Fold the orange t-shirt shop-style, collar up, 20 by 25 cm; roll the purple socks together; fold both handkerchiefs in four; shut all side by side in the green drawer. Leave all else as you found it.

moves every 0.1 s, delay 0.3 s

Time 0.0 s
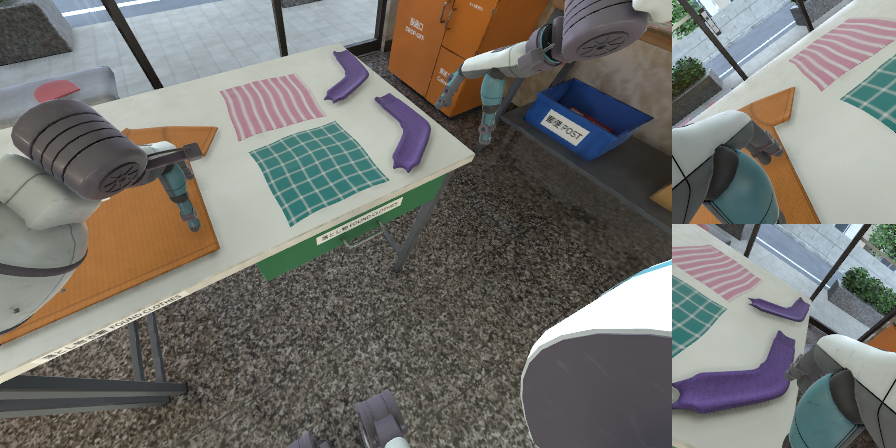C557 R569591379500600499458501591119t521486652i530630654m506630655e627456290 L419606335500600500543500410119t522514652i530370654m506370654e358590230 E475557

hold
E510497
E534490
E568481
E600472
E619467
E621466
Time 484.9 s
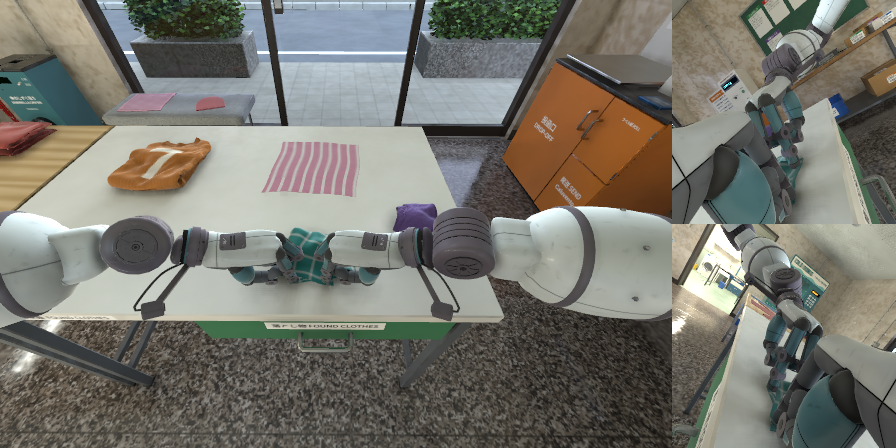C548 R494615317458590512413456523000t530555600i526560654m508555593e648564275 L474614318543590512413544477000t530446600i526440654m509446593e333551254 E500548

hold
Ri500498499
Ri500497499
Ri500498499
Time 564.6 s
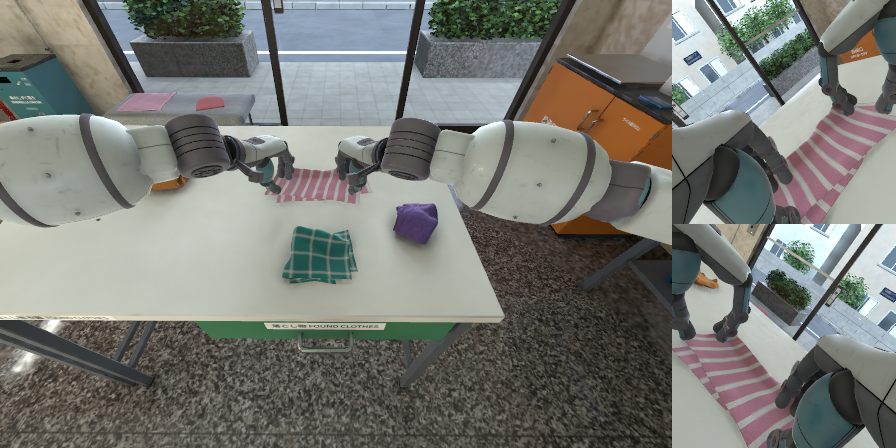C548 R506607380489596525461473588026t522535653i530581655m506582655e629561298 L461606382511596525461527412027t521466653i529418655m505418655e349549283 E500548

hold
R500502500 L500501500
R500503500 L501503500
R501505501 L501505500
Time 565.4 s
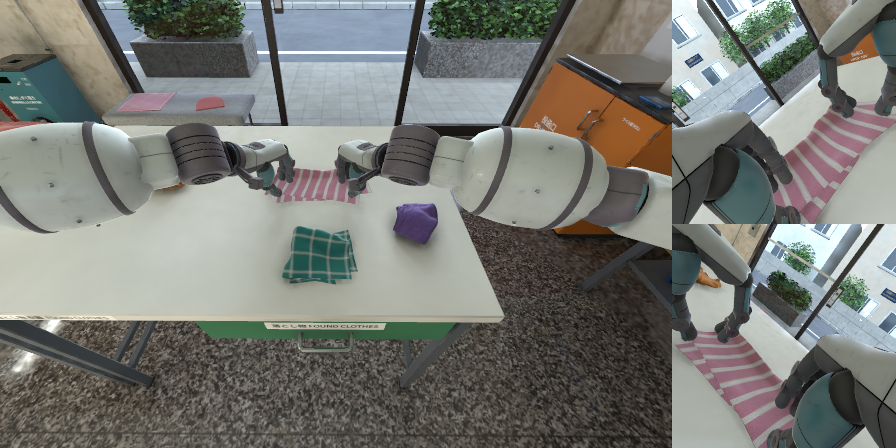C548 R506609380489596525461473588026t522535653i530581655m506582655e629562298 L461608382511596525461528412027t521466653i529418655m505418655e349550283 E500548

R501507500 L501506500
R501505500 L501505500
R500503500 L500504499
Lt501500500
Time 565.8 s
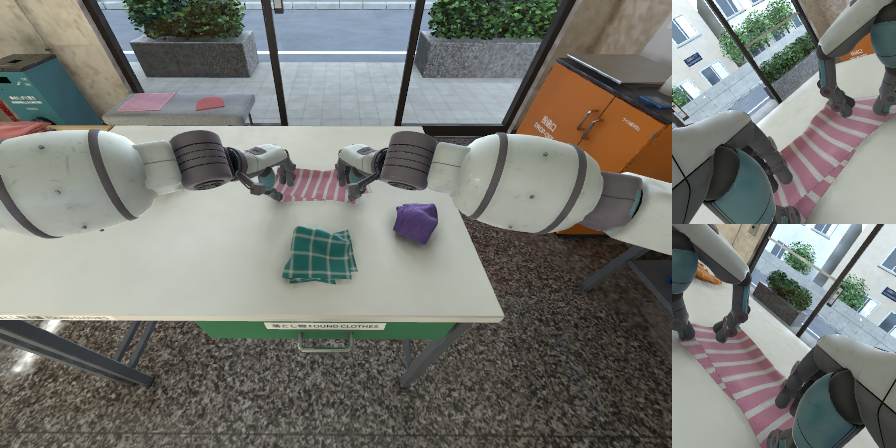C548 R506612381489596525461473588026t522535653i530581655m506582655e629564298 L462611382511596525461528412027t521466653i529418655m505418655e349551283 E500548

R500502501t499500500
hold
Lt501502501
L500502501
R501501502
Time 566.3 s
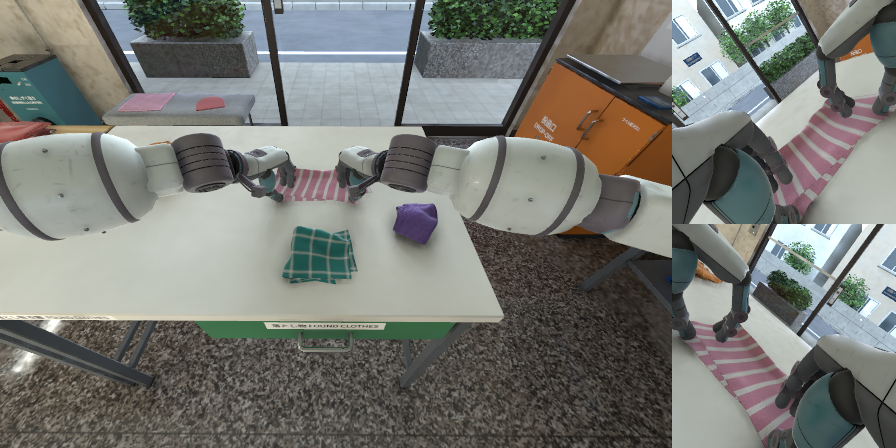C548 R506613381489596525461473588026t522535653i530581655m506582655e629565298 L462611382511596526461528412025t521464653i529418655m505418655e349552283 E500548

R502501503t499499500 L499502501
R503501504 L498502501t501503501
R503501504e501497500 L498503502
R503501505e501497500 L497503502
R504501505e502498499 L497503502
R504501505e502499499 L497503502
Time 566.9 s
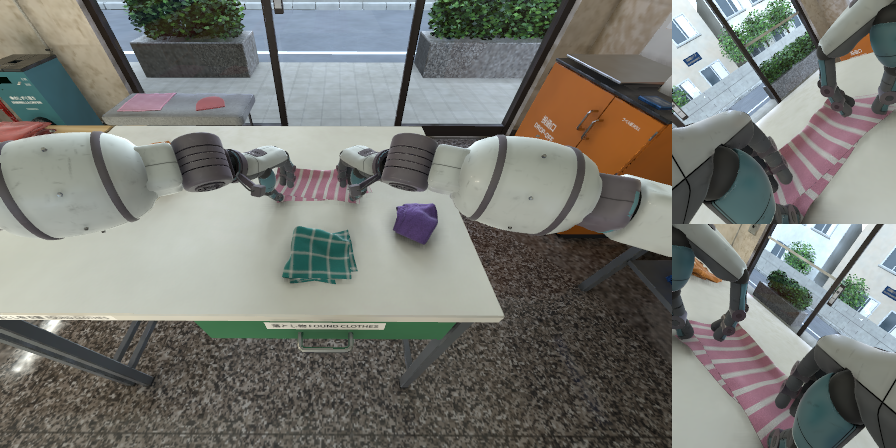C548 R507613382489596525461473588026t522535653i530581655m506582655e629564298 L461611382511596525461528412025t522464653i529418655m505418655e349552283 E500548

R504501505t500499501e501499499 L497503501
R504501505e501499499 L496503502t498503500
R504501506 L496503502
R503502505t499499500 L497503501t498504500
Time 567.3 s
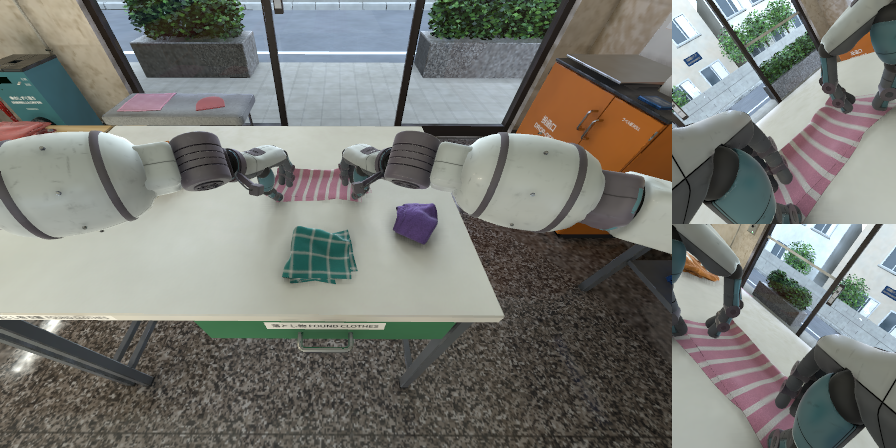C548 R508613383489596525461473588026t521535653i530581655m506582655e630563298 L461611382511596525461528412026t523465654i529418655m505418655e348552283 E500548

R504502505t499498500 L497503502t498504500
R504502505 L497503502
R503502505 Lt497503501
R502502504t498498500 L498502501t497503501
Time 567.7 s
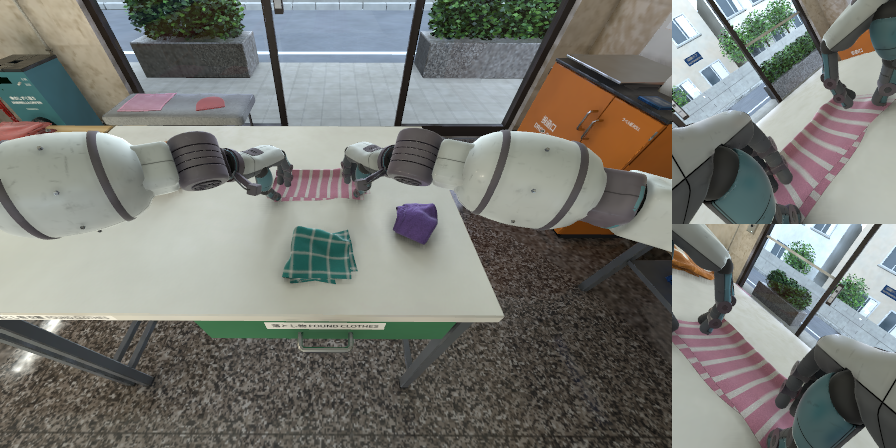C548 R510613385489596525461473588026t522535654i530581655m506582655e630563297 L459611383511596526461528412026t522465653i529418655m505418655e348552282 E500548

R502502503
L499503501
hold
hold
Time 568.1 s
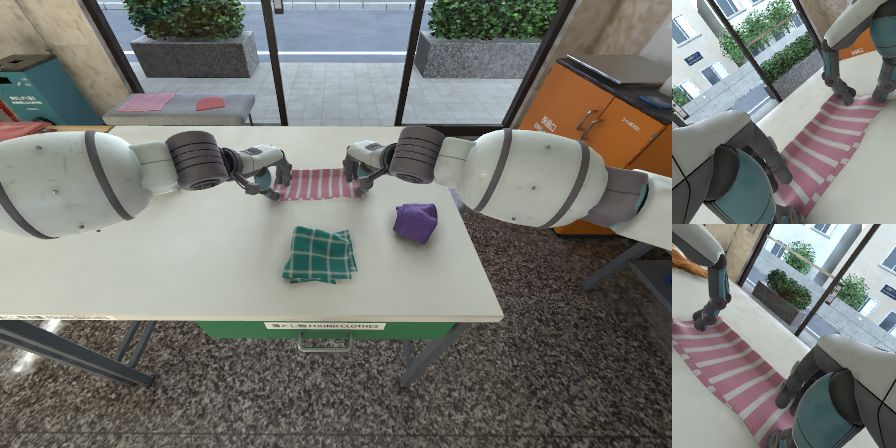C548 R511613387489596525461473588026t522535653i530581655m506582655e630562297 L459611383511596525461528412027t521465653i529418655m505418655e348552282 E500548

R500496501t498495500i500503500m500503500 L499498501500501500500t498507500i500497500m500497500
R500490501500498500500t498490500i500506500m500507500 L499492501500502500500t498512500i500493500m500493500
R499484500500496500500t500490500i500508500m500508500 L501485502500504500500t500510500m500493500
R498481498500493499500t501495500 L502481504499507501500t502503500e500483503
R498483497499490499500 L503484508499510502500t502498500e503480507
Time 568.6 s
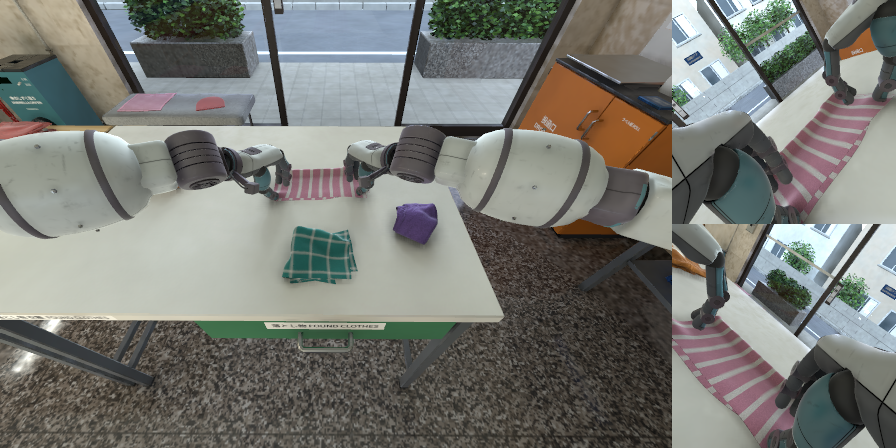C548 R511612387489596525461473588028t521533653i530582655m506582655e630562297 L458611383511596525461528412029t520467653i529418655m505418655e348551281 E500548

R497488498498487499500t501501500 L505488513498512502500
R497491498497486498500e501480503 L506491516497513501500
R496491498498486498500e501479503 L505491517497514501500
R497491498498486498500 L504492515498514502500
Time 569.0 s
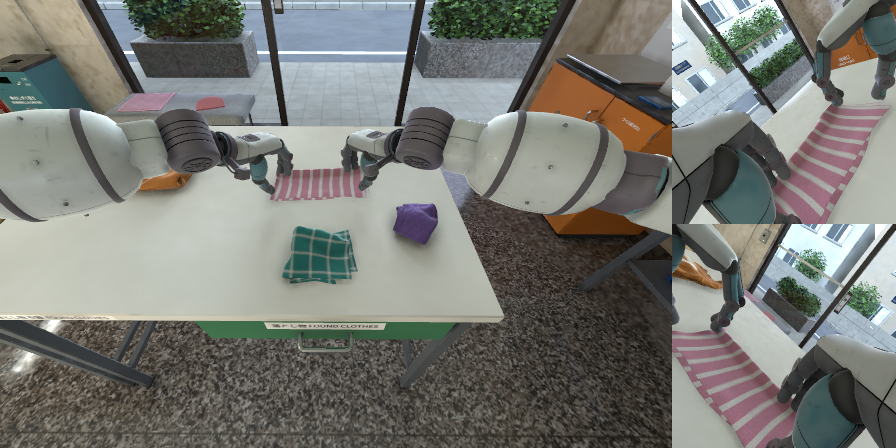C548 R511605387487596523452474584044t521525653i530590655m506590655e632557297 L459604385512596523452526416043t521475653i529411655m505411655e348545283 E500548

R497492497497486498500 L505491515498513502500
R496492498497486499500 L506492515498513502500
R494493498497486499500 L507493515498513501500
R492496499498487498500 L509496513498514502500
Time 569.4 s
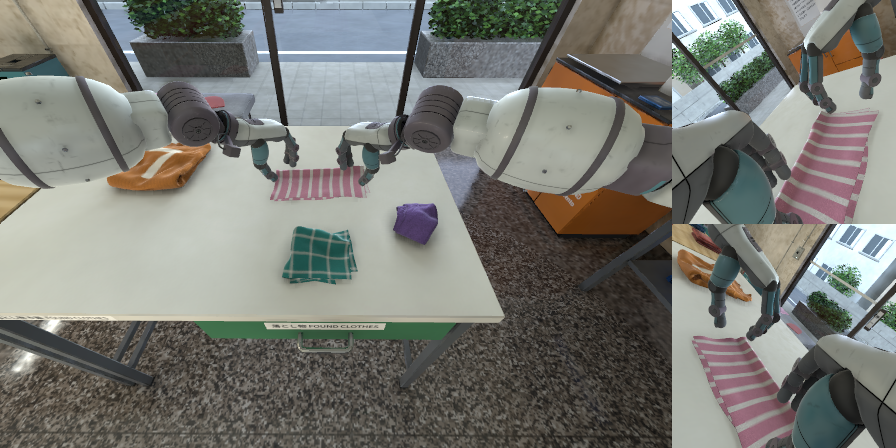C548 R509602385486597518435478572044t521526653i530590655m506590655e632549298 L461601391514598517435522427042t521474653i529411655m505411655e352539288 E500548

R490497499498487497500 L510496512498514502500e517503517
R488499500498486496500 L512498510498513503500
R486500501498486496500 L513499509499513503500
R485503500498486496500e480499516 L515502508499514503500
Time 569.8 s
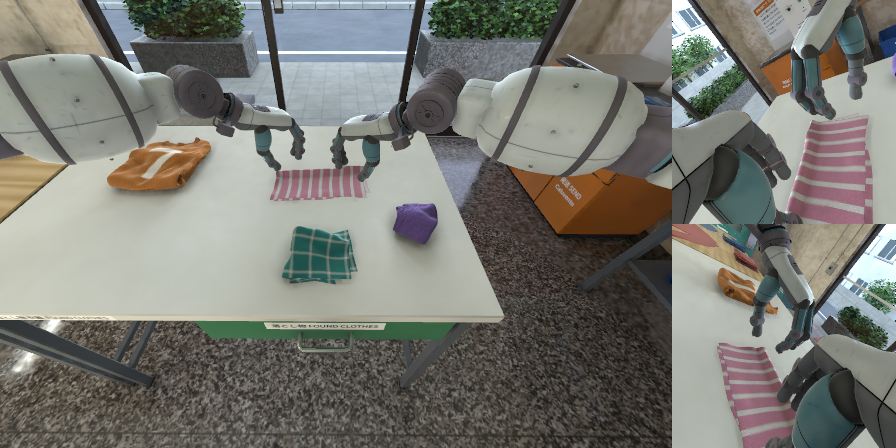C548 R506599384486598511421482558044t521526653i530590655m506590655e630545301 L464598397514598511421518441042t521474653i529411655m505411655e358539295 E500548

R484503501498487496500 L515502508499513503500
R484503501499487496500 L516503507499513503500
R484503501499487496500 L516503506499513503500
R483503501498487496500 L517503507499513504500
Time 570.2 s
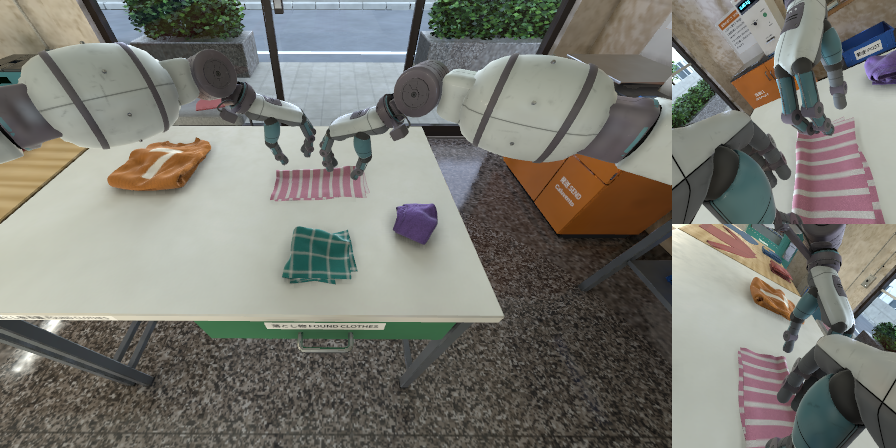C548 R501599384490599506410488541044t521526653i530590655m506590655e623545307 L470597401512599507410513458042t521474653i529411655m505411655e367541303 E500548

R483504501498487496500 L516502507499513504500e529498520
R483507501499487496500 L516504506498513504500
R484509502499487496500 L516506506499513504500
R486513502499490497500e478502511 L515510505499511503500
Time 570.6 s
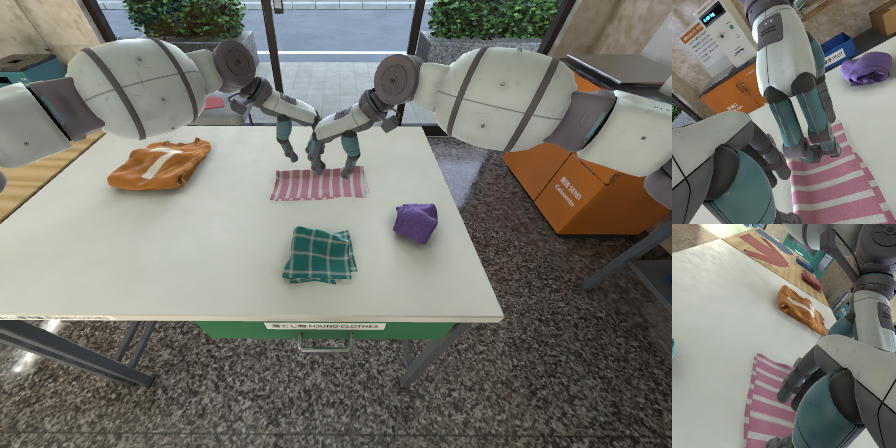C548 R494600384495600502403495522044t521526653i530590655m506590655e613546313 L477599404508600503403509476042t521474653i529411655m505411655e378543311 E500548

R490516503500494498500 L511514502500508503500
R493514502500496498500 L507513500500505502500
R495510501500497499500 L506509500500503501500
R497505500 L503505500500502501500
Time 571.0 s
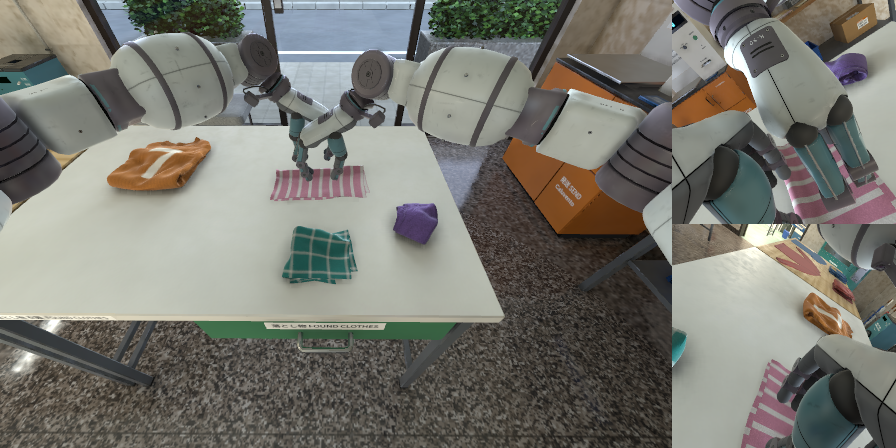C548 R488604384500600500400500504044t521526653i530590655m506590655e603548319 L483601406503600500400503494042t521474653i529411655m505411655e390544319 E500548

hold
hold
R500500500
hold
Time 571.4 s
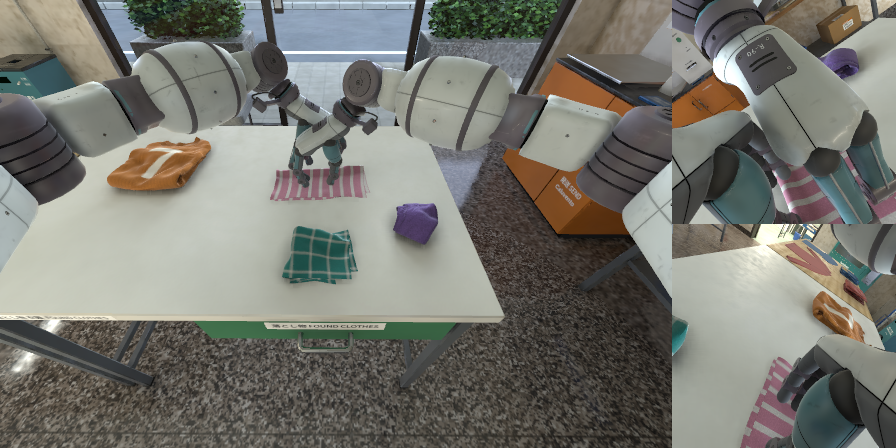C548 R485609385501600500400501500044t521526653i530590655m506590655e599550320 L486605406501600500400501500042t521474653i529411655m505411655e394546320 E500548

R500501500501500500500 L500501499
R500502500502500500500 L500502498499499500500
R501503499502499500500 L499504498498499500500
R501504499503499500500 L499504497497499500500
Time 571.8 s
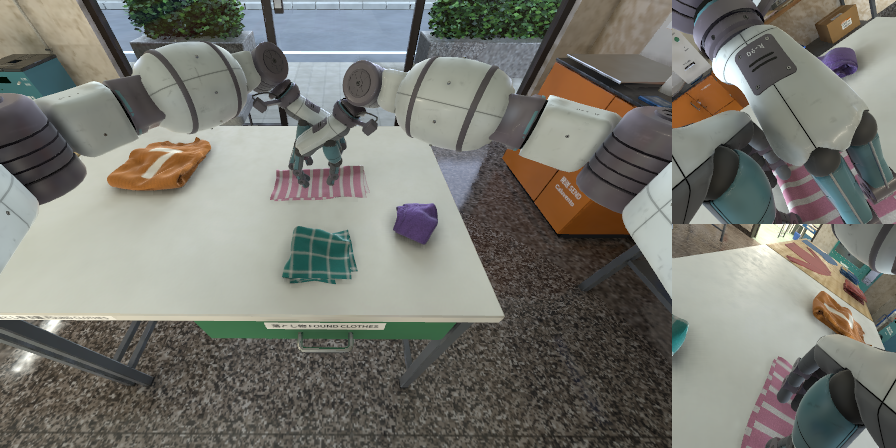C548 R485609385501600500400501500044t521526653i530590655m506590655e599550320 L486606406501600500400501501042t521474653i529411655m505411655e394546320 E500548

R501504499503499500500 L499505497497499500500
R501504499503499500500 L500505497497499500500
R500504499 L500505497
R500504499501500500500 L500505498498500500500
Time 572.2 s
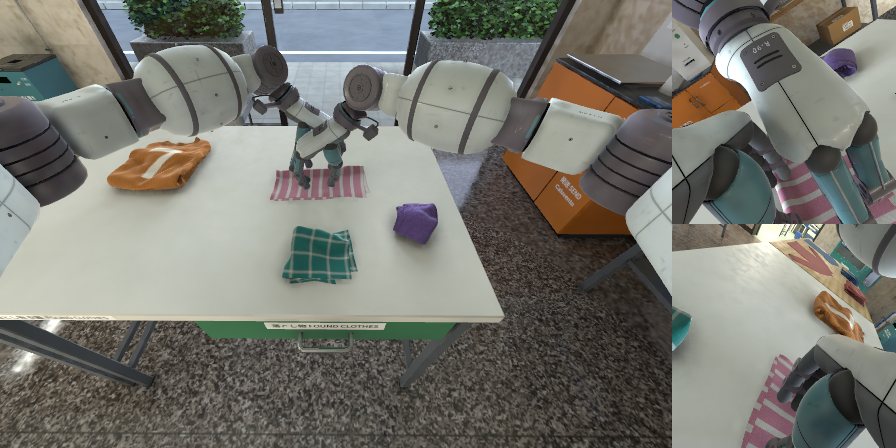C548 R486610385501600504400502499044t521526653i530590655m506590655e600550320 L485607405501600497400501499042t521474653i529411655m505411655e394547320 E500548

R500504500501500500500 L499505499
R501504500 L500506499
R501505500 L500507499e500499500
R500504500 L500507499
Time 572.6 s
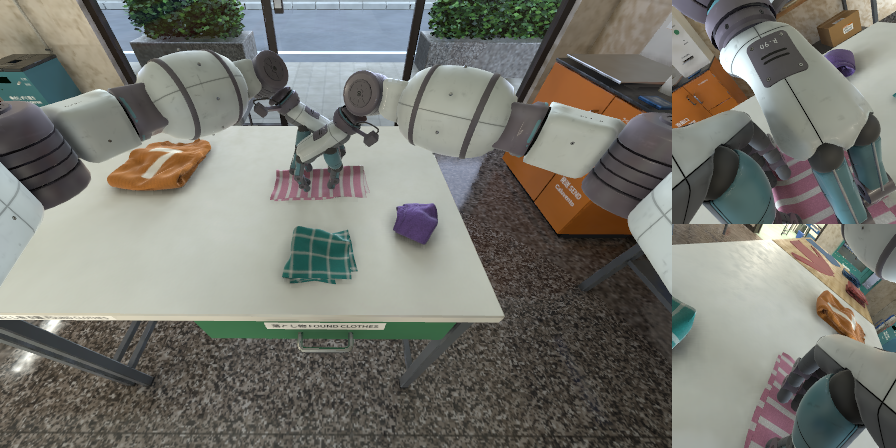C548 R486612385501600507400501498044t521526653i530590655m506590655e601551319 L485609404501600494400501498042t521474653i529411655m505411655e395548320 E500548

R499504500 L500505500
R500504500 L500505500
R500503500 L500504500
R500504500 L500503500
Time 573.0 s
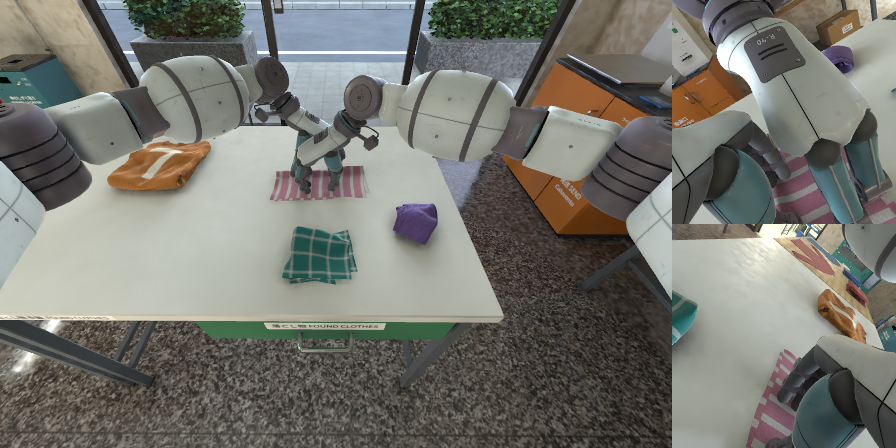C548 R486614385501600507400501498044t521526653i530590655m506590655e601552319 L485612403501600493400501499042t521474653i529411655m505411655e395549320 E500548

hold
Ri501501500
hold
Ri501502500
Rt500502500i500499500m500498500 Lt500497500i500502500m500501500
